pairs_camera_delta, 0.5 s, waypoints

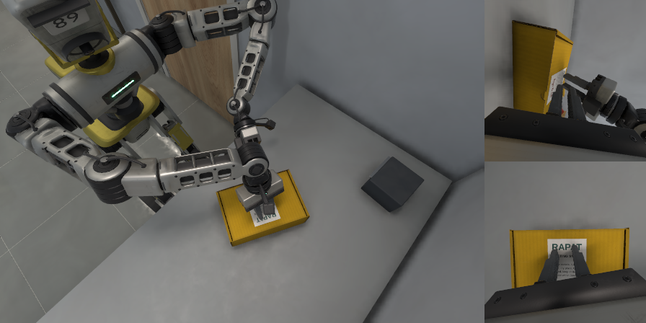R 64 138 697, 20 68 70, -87 45 -19, 26. L 52 29 732, 30 93 -19, 4 -21 -98, 11. Base. Camera 785, -4 -44 -90

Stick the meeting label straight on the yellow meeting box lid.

R: position x=-8 y=-17 z=+19 rotation rx=+0.0 ry=+0.1 rz=+0.0 | L: position x=+84 y=-58 z=-17 rotation rx=+0.0 ry=+0.1 rz=+0.1 grip=+30 | base forward=+0 left=+0 turn_left=+0.0
